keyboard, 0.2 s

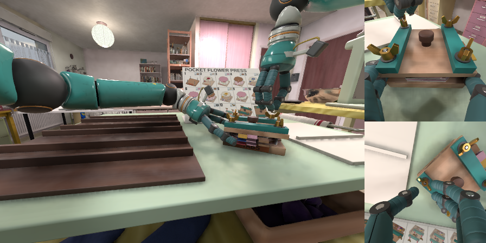R 246 30 336, 0 100 0, -93 0 -38, 21, tips 0 -19 145, 12 19 147, -12 18 147. L 146 104 333, 82 42 -39, -46 7 -89, 117, tips 0 68 146, 12 -67 146, -12 -65 147. Base. Camera 927, 0 23 97, 100 0 0

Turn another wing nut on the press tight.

R> d1 f1 w1 e16 L> x15
